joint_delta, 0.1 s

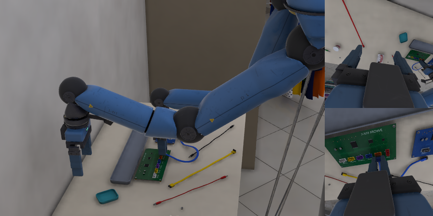R joints 3 9 82 0 -92 2, 490 -234 41, -1 0 -100, -9 -100 0, 13. L joints -2 45 67 0 -112 2, 670 193 279, 0 0 -100, 0 -100 0, 94. Torso joints 801. Base. Camera 300 1333 1083, 10 -87 -48, -99 -10 -3

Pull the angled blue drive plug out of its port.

R501550430503452499487 L500502496500502500500
